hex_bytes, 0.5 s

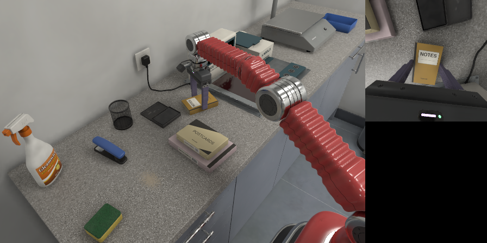R 35 739 970, 0 100 0, -43 0 90, 85. Camera 1677, -3 66 75, 100 5 0

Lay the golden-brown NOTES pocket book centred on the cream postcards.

7FB802716800800800626
